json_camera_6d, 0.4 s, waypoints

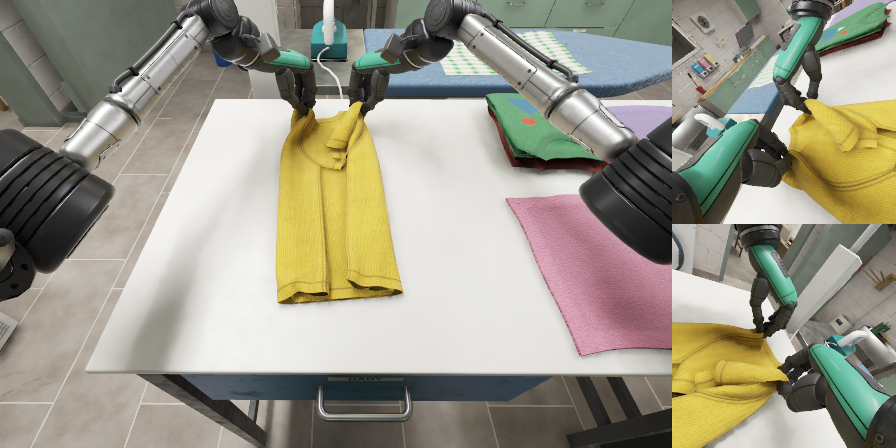R 54 -220 622, -12 61 79, -70 -62 37, 0, tips 17 49 120, 26 55 125, 4 56 125, -13 51 122, -27 53 109. L -66 -223 626, 12 61 78, -71 60 -36, 0, tips 18 -49 121, 18 -60 126, 3 -52 124, -12 -51 122, -27 -52 110. Base. Head 0 42. Camera 1282, 0 -65 -76
{"right": {"position": [0.054, -0.220, 0.622], "rotation": [-0.708, 0.501, -0.497, -0.696, -0.617, 0.369], "gripper": 0.000, "thumb": [0.017, 0.049, 0.120], "index": [0.026, 0.055, 0.125], "middle": [0.004, 0.056, 0.125], "ring": [-0.013, 0.051, 0.122], "little": [-0.027, 0.053, 0.109]}, "left": {"position": [-0.066, -0.223, 0.626], "rotation": [0.690, 0.514, -0.510, -0.713, 0.604, -0.356], "gripper": 0.000, "thumb": [0.018, -0.049, 0.121], "index": [0.018, -0.060, 0.126], "middle": [0.003, -0.052, 0.124], "ring": [-0.012, -0.051, 0.122], "little": [-0.027, -0.052, 0.110]}, "base": [0.000, 0.000, 0.000], "head": [-0.002, 0.734]}

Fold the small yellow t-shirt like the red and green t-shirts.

{"right": {"position": [0.052, -0.216, 0.632], "rotation": [-0.709, 0.502, -0.495, -0.697, -0.606, 0.382], "gripper": 0.000, "thumb": [0.020, 0.074, 0.105], "index": [0.020, 0.037, 0.116], "middle": [0.005, 0.045, 0.120], "ring": [-0.013, 0.050, 0.122], "little": [-0.027, 0.053, 0.109]}, "left": {"position": [-0.065, -0.219, 0.638], "rotation": [0.691, 0.515, -0.507, -0.715, 0.592, -0.372], "gripper": 0.000, "thumb": [0.020, -0.075, 0.106], "index": [0.020, -0.036, 0.116], "middle": [0.004, -0.046, 0.120], "ring": [-0.012, -0.051, 0.122], "little": [-0.027, -0.052, 0.110]}, "base": [0.000, 0.000, 0.000], "head": [-0.003, 0.734]}
